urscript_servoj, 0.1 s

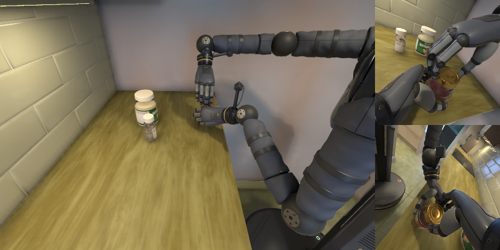R joints 84 -10 -84 36 117 -89 -91, 539 119 107, 0 0 -100, -71 71 0, 54, tips 15 13 124, 20 82 125, 4 81 125, -13 75 122, -27 77 109. L joints -2 13 -22 122 -18 -56 101, 536 119 44, 64 -57 -52, -67 -75 0, 64, tips 15 -8 124, 21 -87 125, 4 -87 125, -12 -86 122, -28 -84 109. Torso joints 753. Camera 113 664 450, 58 -58 -57, -70 -71 1
servoj([1.4596, -0.1705, -1.4604, 0.6197, 2.0485, -1.5567, -1.5836]) # right
rq_move(112) # right
set_thumb([0.015, 0.013, 0.124]) # right
set_index([0.020, 0.082, 0.125]) # right
set_middle([0.004, 0.081, 0.125]) # right
set_ring([-0.013, 0.075, 0.122]) # right
set_little([-0.027, 0.077, 0.109]) # right
servoj([-0.0271, 0.2250, -0.3866, 2.1266, -0.3191, -0.9821, 1.7580]) # left
rq_move(85) # left
set_thumb([0.015, -0.008, 0.124]) # left
set_index([0.021, -0.087, 0.125]) # left
set_middle([0.004, -0.087, 0.125]) # left
set_ring([-0.012, -0.086, 0.122]) # left
set_little([-0.028, -0.084, 0.109]) # left
set_torso([0.753])

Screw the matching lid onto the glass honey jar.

servoj([1.4590, -0.1709, -1.4608, 0.6180, 2.0477, -1.5560, -1.5848]) # right
rq_move(152) # right
set_thumb([0.015, 0.027, 0.122]) # right
set_index([0.020, 0.074, 0.125]) # right
set_middle([0.005, 0.076, 0.124]) # right
servoj([-0.0270, 0.2251, -0.3862, 2.1256, -0.3191, -0.9806, 1.7588]) # left
rq_move(126) # left
set_thumb([0.014, -0.022, 0.123]) # left
set_index([0.021, -0.079, 0.125]) # left
set_middle([0.004, -0.084, 0.125]) # left
set_ring([-0.013, -0.083, 0.122]) # left
